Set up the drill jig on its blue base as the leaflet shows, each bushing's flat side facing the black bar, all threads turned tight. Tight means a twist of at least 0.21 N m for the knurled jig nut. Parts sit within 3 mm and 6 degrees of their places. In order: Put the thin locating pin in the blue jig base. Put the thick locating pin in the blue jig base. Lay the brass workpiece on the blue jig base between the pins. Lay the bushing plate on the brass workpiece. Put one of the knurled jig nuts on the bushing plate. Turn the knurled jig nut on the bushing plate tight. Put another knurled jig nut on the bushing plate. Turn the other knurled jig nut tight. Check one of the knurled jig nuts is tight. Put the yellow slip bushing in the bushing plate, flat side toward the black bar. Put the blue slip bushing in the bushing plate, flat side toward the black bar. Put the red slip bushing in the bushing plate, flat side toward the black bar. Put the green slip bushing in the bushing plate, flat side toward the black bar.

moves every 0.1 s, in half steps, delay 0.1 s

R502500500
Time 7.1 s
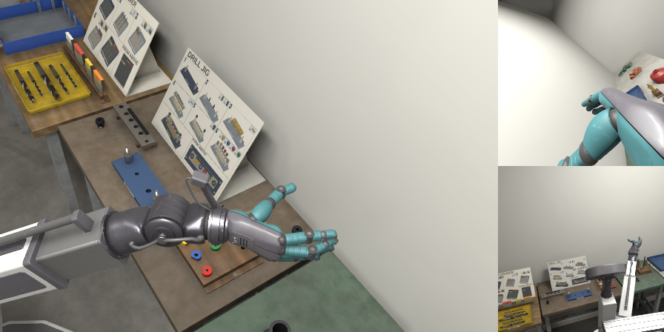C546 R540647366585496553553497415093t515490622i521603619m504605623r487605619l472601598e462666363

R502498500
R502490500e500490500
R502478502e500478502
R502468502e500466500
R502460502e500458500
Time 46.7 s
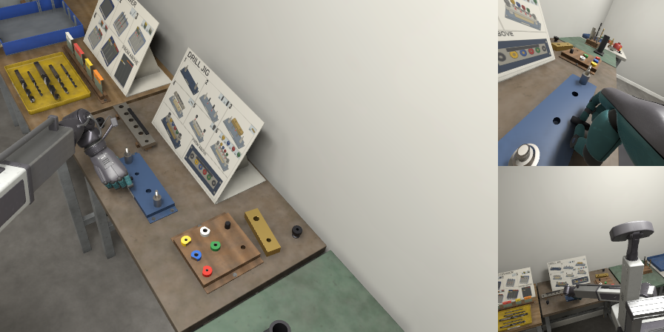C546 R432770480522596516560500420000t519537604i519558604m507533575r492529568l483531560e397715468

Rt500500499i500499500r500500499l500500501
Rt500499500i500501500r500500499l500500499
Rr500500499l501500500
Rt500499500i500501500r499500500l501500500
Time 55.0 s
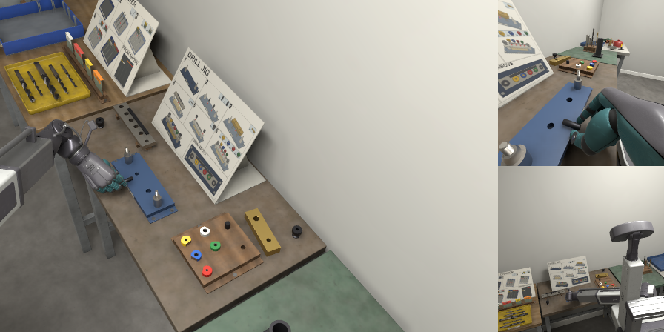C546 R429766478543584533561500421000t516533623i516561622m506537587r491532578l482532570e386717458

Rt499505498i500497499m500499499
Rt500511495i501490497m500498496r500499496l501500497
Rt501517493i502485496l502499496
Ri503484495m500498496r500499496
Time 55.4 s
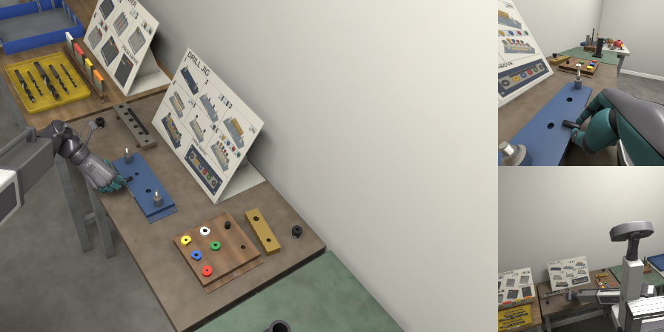C546 R429766478543584533561500421000t516537621i516559621m506535584r491531575l482532568e386717458

Rm500498496r500499496l502500496
Rt502516494m500498496r500499496l501499496
Rt501514495i501487496m500499496r500499496l501499496
Rt501513495i501488496m501499496r500499496l501500496
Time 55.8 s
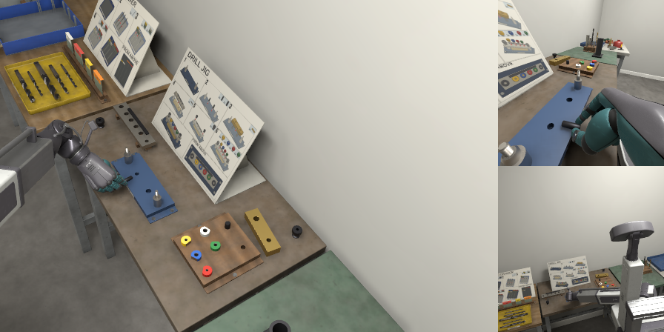C546 R429766478543584533561500421000t516537621i517558622m506533579r491530572l483530562e386717458

Rt501512496i501488496m501499496r500499496l501500497
Rt501509498i501492498m500499496r500499496l501500497
Rt501507498i501493498m500499496r500500496l500500498
Rt502511496i502488496m500500497r500500496
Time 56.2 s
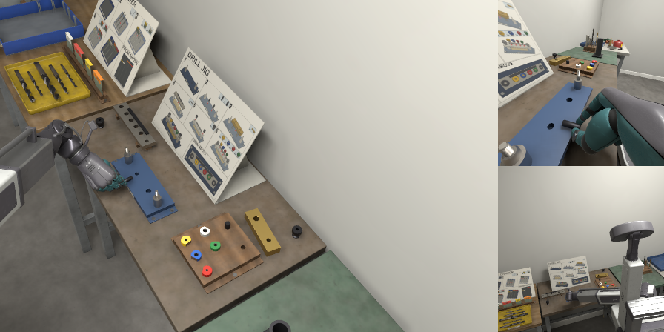C546 R429766478543584533561500421000t516537622i516559622m507531574r492529567l483530558e386717458

Rt501508497i501491497m500500497r500500496l500501499
Rm500501498l501501500
Rt502513495i503485496r500501498l501500501
R504500499t502516494i503482495
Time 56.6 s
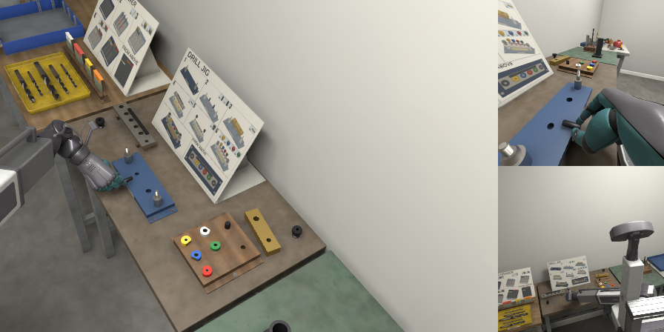C546 R429766478543584533561500421000t516537621i517559622m507532571r492529565l483531557e386717458

R504496499m500500499r500500498l500500501
R504494499t502518493i502483494
R504492501t503519492
R504488501
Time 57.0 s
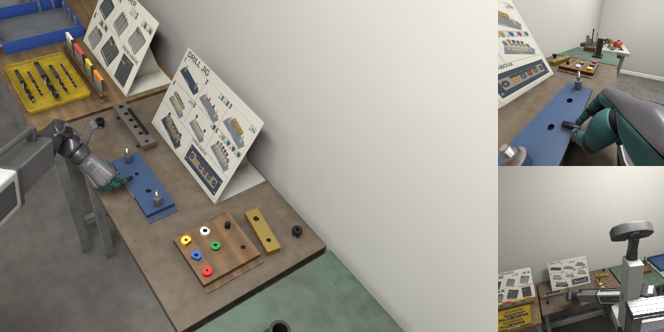C546 R430765478543584533561500421000t516536622i517557621m507532571r492529564l483531557e387716458

R504488501
R507488503
R509488503
R509490503
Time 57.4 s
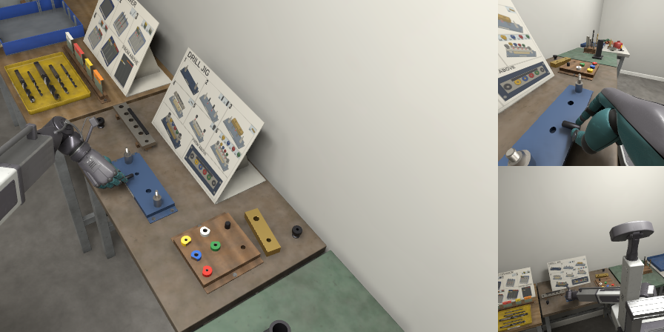C546 R430763479543584533561500421000t516536622i517557621m507532571r492529564l483531557e387714459

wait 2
R502500500
hold
Rt503518493i502485495m500500499l501500500
R506500501t503516494i502487496
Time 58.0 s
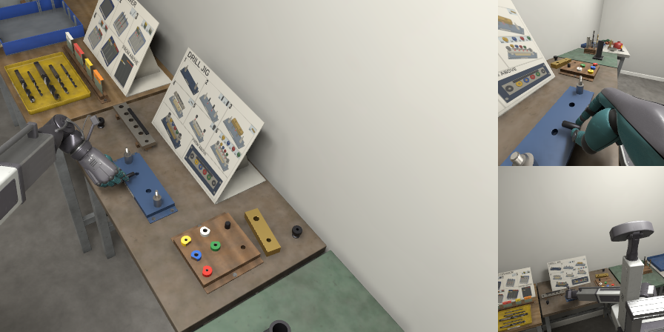C546 R431762479543584533561500421000t516536622i517557621m507532570r492529564l483531557e388714459

R509498503t503515495i502488497
R511498506t502514495i502489497
R511498506t502513495i502490497
R511498506i501491497
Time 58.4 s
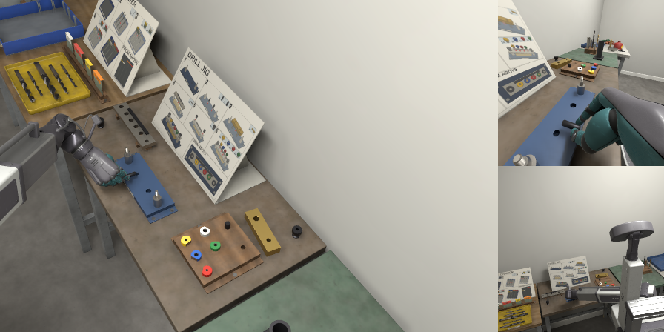C546 R432762480543584533561500421000t517536622i517557621m507532570r492529564l483531556e389713460

R509498505
Rt501512496
R504500499
hold
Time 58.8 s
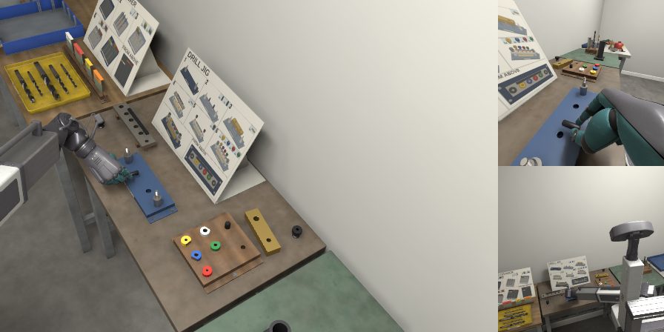C546 R433762481543584533561500421000t517535622i517557621m507532570r492529564l483531556e390713461

Ri501492498
R502498500500498500500
R504490499497492496500
R504480501493480493500
R507478503482460489500
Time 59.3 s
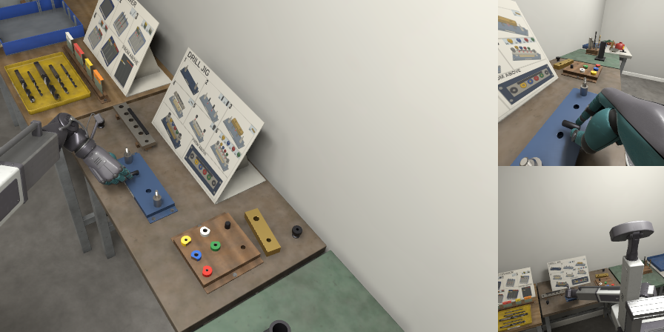C546 R434761481543584533564498423000t516535622i517557621m507532570r492529564l483531556e389713459

R507482503472440486500
R509484505462426492500
R509484505455420497500
R511484506452416505500
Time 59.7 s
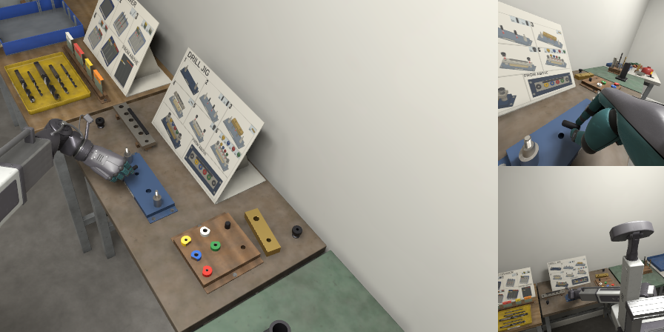C546 R434757482534589531590480460000t516535622i517557621m507532570r492529564l483531556e390710449

R511486508451416512500
R511488508456418515500
R511488508460422516500
R509490509468422517500
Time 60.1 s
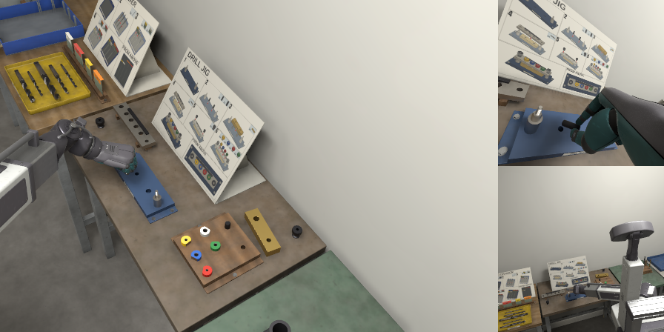C546 R435755483512598513596485523000t516535622i517557621m507532570r492529564l483531556e400702443

R507490509478422514500
R507492507487422508500
R507492505496422503500
R505494503505424495500
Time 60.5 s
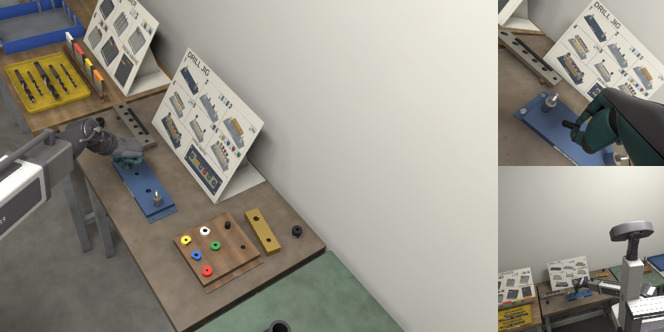C546 R436753485502600500564499577000t516535622i517557621m507532570r492529564l483531556e412697438

R502496502514428488500
R502496500519438481500
R502498500523444476500
R502500500522452474500
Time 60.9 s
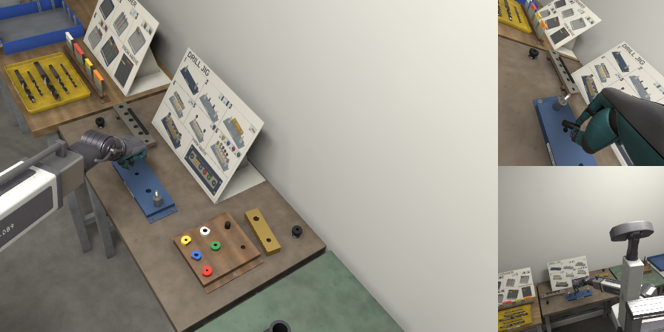C546 R436753485510599512526486595000t516535622i517557621m507532570r492529564l483531556e418701429

R502500498520458475500
R502500498518464475500
R502500498518466473500
R502502498518468471500
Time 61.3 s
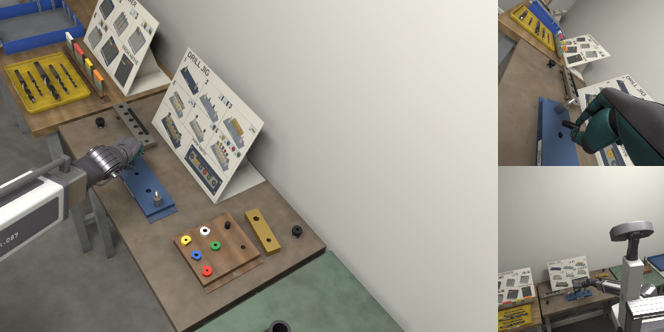C546 R436752486523593530494471595000t516535622i517557621m507532570r492529564l483531556e420705422

R502504498517468469500
R502504500517466467500
R500504500516466463500
R502506500517462453500
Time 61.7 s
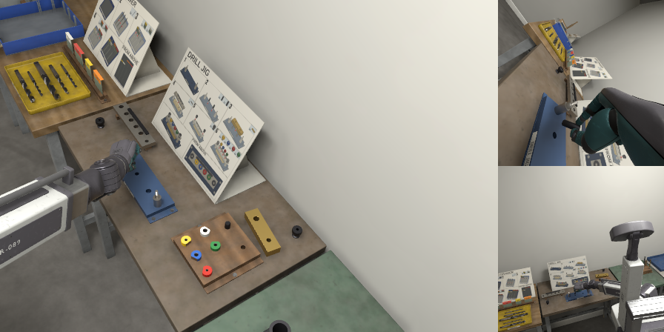C546 R437753486534582547465465587000t516535622i517557621m507532570r492529564l483531556e422711419

R502510500517456443500
R502514502512454437500
R502520502506454434500
R504526501498464448500
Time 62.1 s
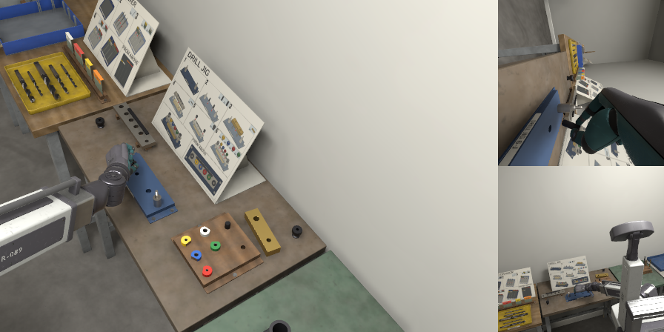C546 R437755487546560566429480567000t516535622i517557621m507532570r492529564l483531556e425717417

R504530501494476464500
R504522501495486483500
hold
R502500500498500500500
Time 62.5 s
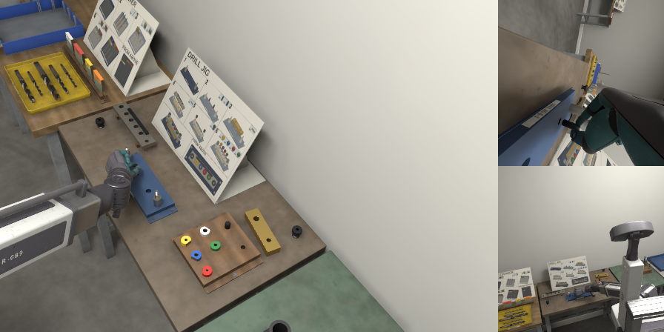C546 R437759488547551572417499555000t516535622i517557621m507532570r492529564l483531556e427719419

hold
hold
hold
R502500500496500499500
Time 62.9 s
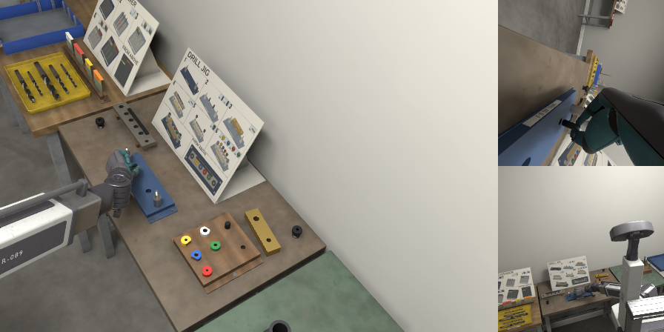C546 R437759488547551572417499556000t516535622i517557621m507532570r492529564l483531556e426719419

R502500500491500495500
R502500500491500495500
R502500500
R502502500
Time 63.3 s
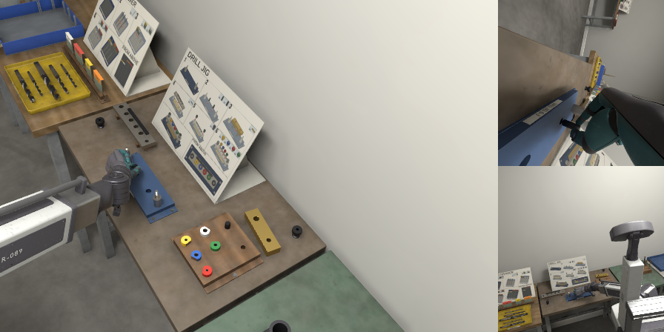C546 R437759488549554569417504556000t516535622i517557621m507532570r492529564l483531556e426717420

R502504500
R502504500
R502506500
R502508500
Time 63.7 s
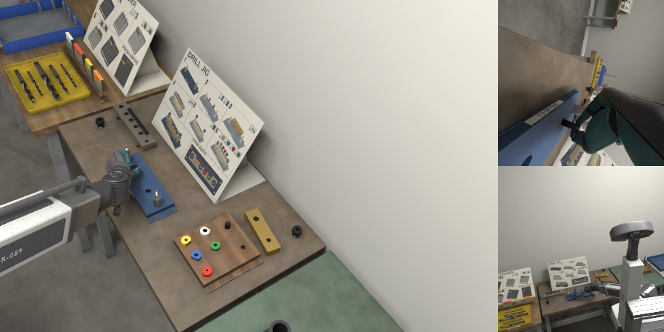C546 R437760488549554569417504555000t516535622i517557621m507532570r492529564l483531556e426718420

R502508500
R502508500
R502510498
R502510498
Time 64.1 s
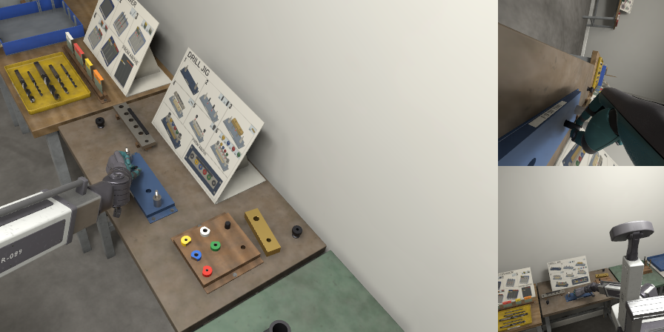C546 R437762488549554569417504555000t516535622i517557621m507532570r492529564l483531556e426720420

R502508500
R502506500
hold
hold
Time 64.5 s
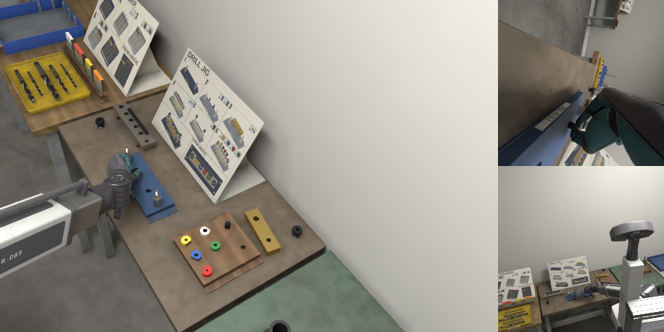C546 R437764488549554569417504555000t516535622i517557621m507532570r492529564l483531556e426721420

hold
R502498500t500506498i500496499r500500499
Rt499500500i500499500r500500499
Rt500499500i500501500r499500500
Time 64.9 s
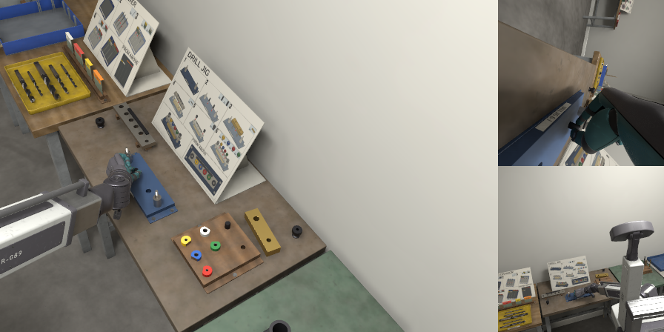C546 R437764488549554569417504555000t516535623i516558621m507532570r492529564l483531556e426721420

R504498499r499500500
Rt501500499i500501500r500500499
Rt500499499i500501500r500500499
Rt500495500i499505501m500500501r500500501l500500501
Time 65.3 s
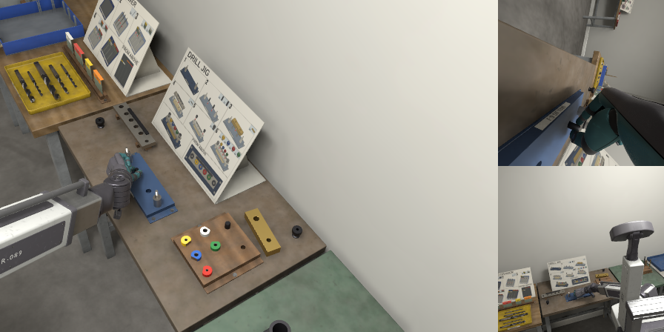C546 R437763488549554569417504555000t517533622i516559622m507532570r492529564l483531556e426721420

R502496500t499494500i499508501m500501508r500501507l500500502
R502480498t499496500i499506501m500500508r500501506l500500508
R504462497t499499500m500502508r499502509l500500510
R519452489498504500500r499502507l500501509
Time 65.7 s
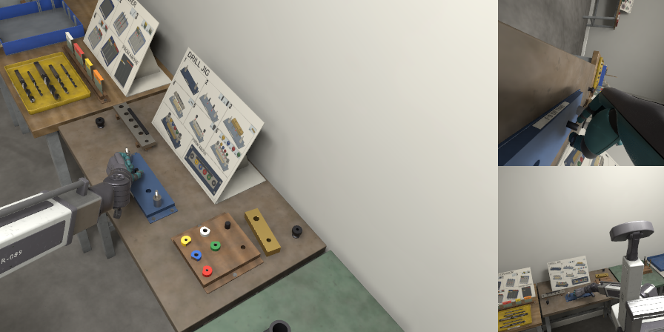C546 R437761488549554569417504555006t516528622i515566623m507533577r492530570l483530562e426717420

R541454477498508502500i500501500m500501503r499500504
R568460459499514504500t500499500i500502500m499502507r500501502l500502504
R591468447497518507500r500500501l500501502
R604478439497522507500l500501502
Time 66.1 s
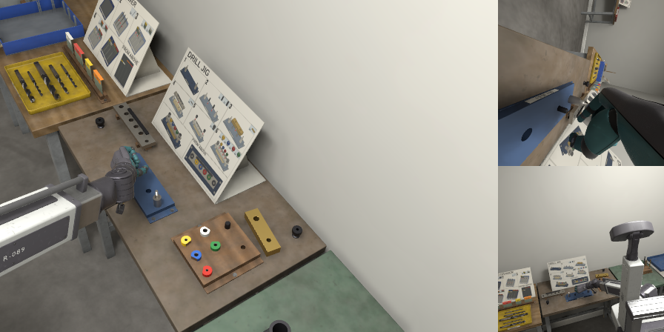C546 R447752482552556565421503561008t515528622i515567623m506535584r491531577l482532569e433710414

R608486437497522505500m500501502
R608492437499522504500l500500502
R609496436499524504500
R609500436498524502500
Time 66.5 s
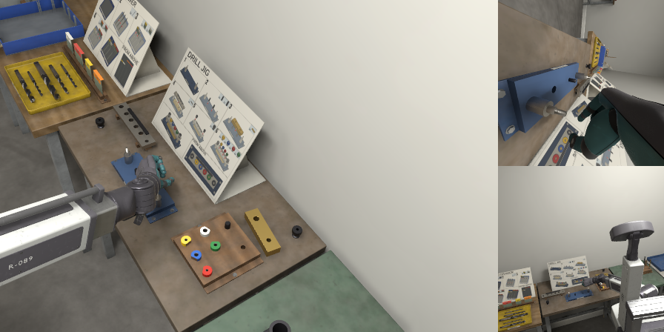C546 R469749468559559555431501572010t515528622i515568623m506536587r491531578l482532570e446707404

R608506437498524502500
R609510436498524502500
R608516437500522500500
R602522440500520500500
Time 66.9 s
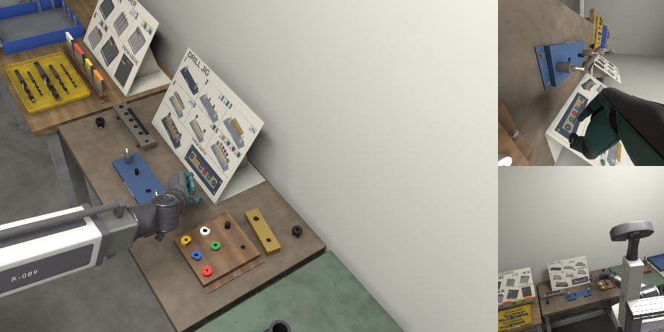C546 R491750455566561545443500582010t515528622i515568623m506536587r491531578l482532570e459709395

R593528445500518500500
R570532459500514498500
R545532475500508498500
R522520486
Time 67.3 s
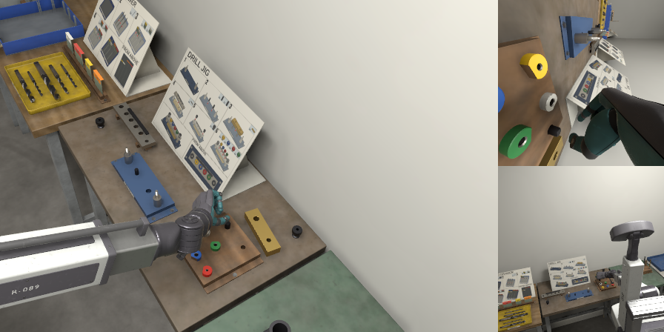C546 R508756444570560538453500588010t515528622i515568623m506536587r491531578l482532570e469714389

hold
hold
R502500500
hold
hold
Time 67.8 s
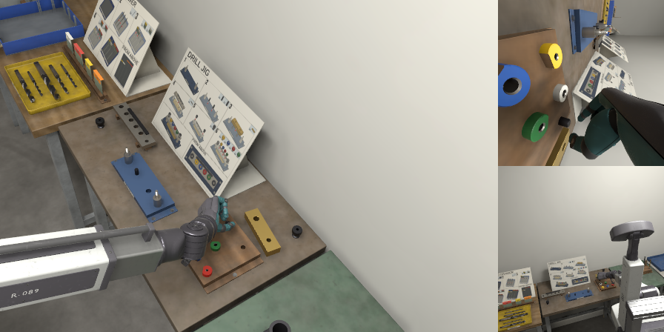C546 R510758443571560537453500588010t515528622i515568623m506536587r491531578l482532570e469715389

hold
R500510500500502500500
R500520498
R500526498
R502524500
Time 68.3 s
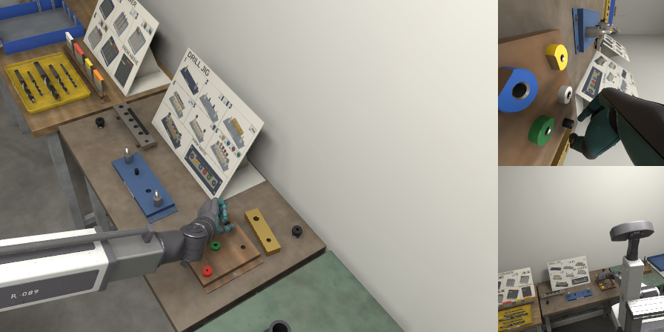C546 R509761443571560536454500589010t515528622i515568623m506536587r491531578l482532570e469718389

R502518500
R502512500t500502500i500497500
Rt500506500i501494499
R502504500
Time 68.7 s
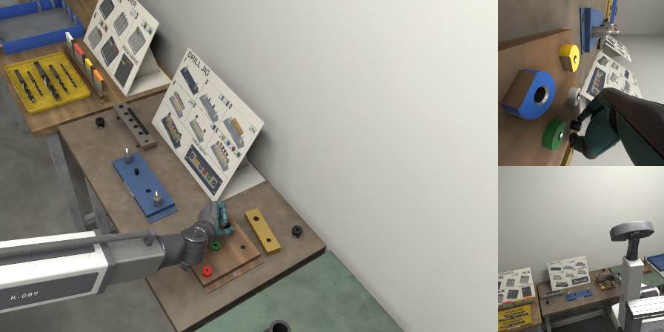C546 R509764443571560536454500589006t515530622i516565623m506536587r491531578l482532570e469720389

Rt499505500
Rt500505500
Ri500497500
Rt501504498i500501500m500500499l501500500
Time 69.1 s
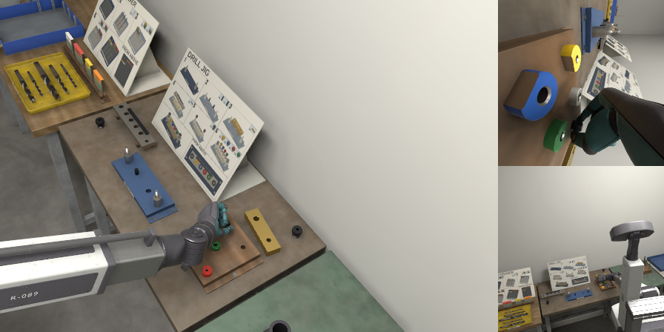C546 R509764443571560536454500589000t515535623i516563622m506536587r491531578l482532570e469720389

Rt501510496i501494499m500498496r500499496l501500497
Rt502515494i502488497l502499496
R500496500t501513495m500498496r500499496l502499496
R500478500t502516494i502484495m500498496r500499496l502499496
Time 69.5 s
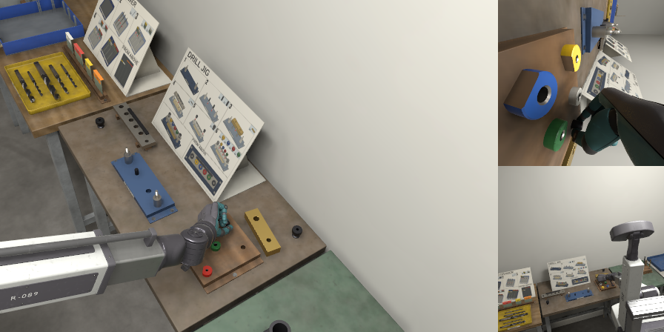C546 R509764443571560536454500589000t515537621i516562622m506534583r491530575l483531566e469720389

R500456500i502485496m500498496r500499496l501499496
R496436503m500499496r500499496l501499496
R487424510500498500500m501499496r500499496l501500497
R464424526500496500500m501499496r500499496l501500497
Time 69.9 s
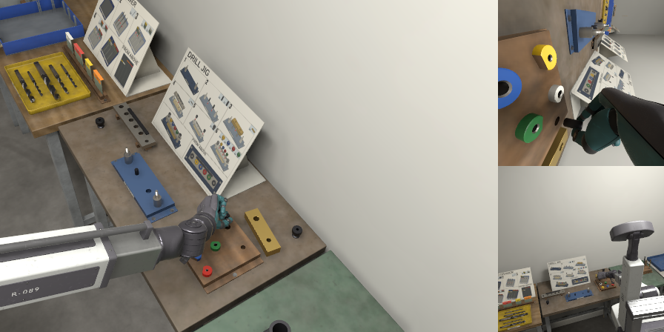C546 R508752444571560537454501589000t515537622i517562622m507533578r492529571l484530561e467710390

R438434542500494500500m500499496r500499496
R417452553500492500500m500499496r500499496l500500498
R404468558500490500500
R396482559502488500500m500500497r500500496l500501499
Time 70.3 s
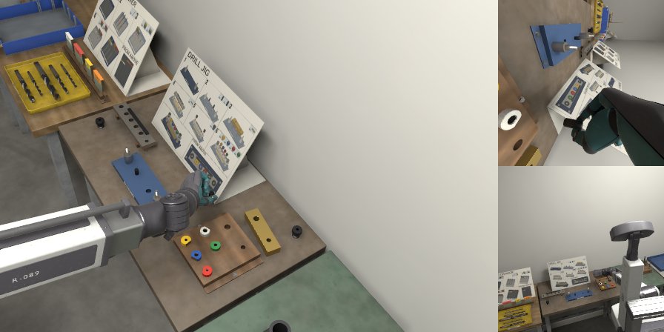C546 R492741455569560540449501586000t515537622i517562622m507531573r492528567l484530558e455701397

R395492555502490500500
R395506551502490500500
R394516545500490500500m500501498r500501498l500501500
R391528539500488500500
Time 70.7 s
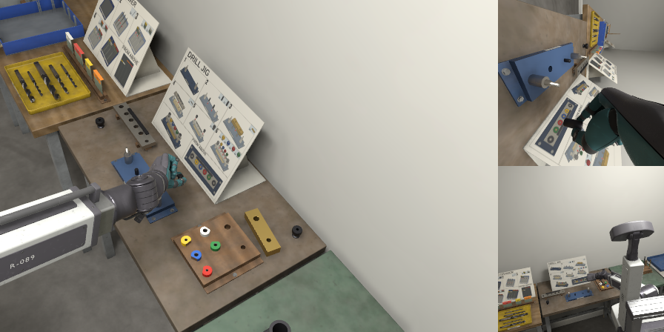C546 R470742466567560545443501582000t515537622i517562622m507532571r492528565l483531557e438701404

R394540535502490500500
R415556525502492502500
R440564517500494502500
R469562507
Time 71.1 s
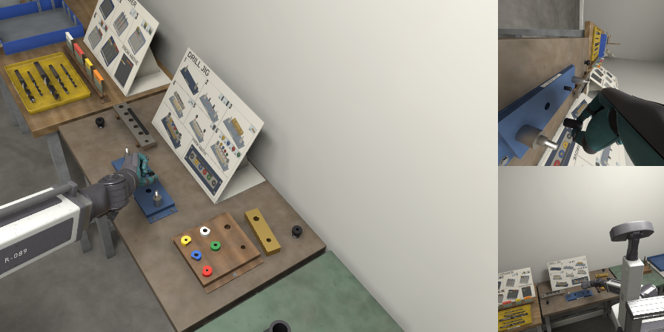C546 R450754472564559549439501579000t515537622i517562622m507532570r492529565l483531556e425709408

R488554502
R502530498500498500500
hold
hold
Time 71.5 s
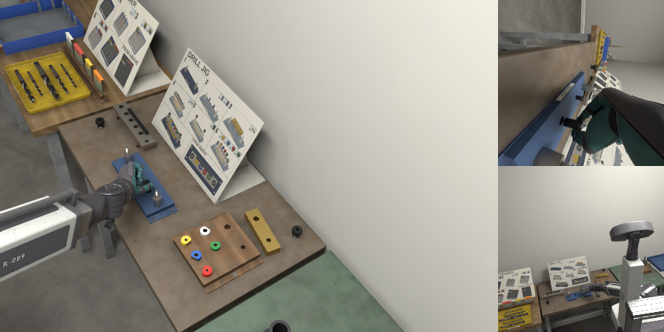C546 R449760472564559549438501579000t515537622i517562622m507532570r492529565l483531556e424715408

R502500500
hold
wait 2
R504500499501500504500
R506500497504500512500
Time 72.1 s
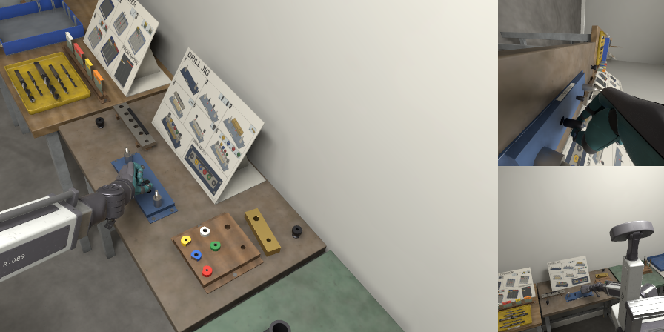C546 R449760472563560549438500578000t515537622i517562622m507532570r492529565l483531556e425715408

R506500497504500514500
R504502497t502515495i502484496r500500498
R502506500
R502508500
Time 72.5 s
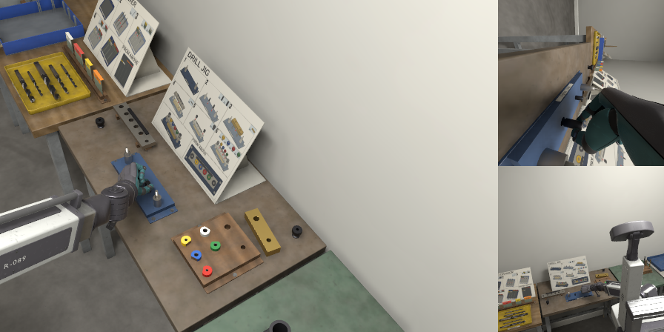C546 R450760472560562551438495578000t515536622i517560622m507532570r492529564l483531556e426716408

R502508500
R502508500t502518493i501487496
R502510500
R502512498
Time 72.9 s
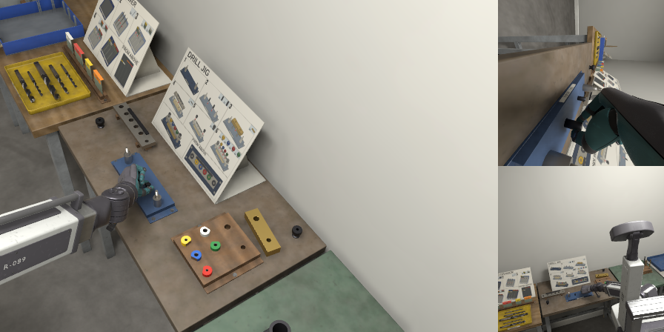C546 R450762472560562551438495578000t515536622i516560622m507532570r492529564l483531556e426718408

R504512497
R504510499
R502506500
hold
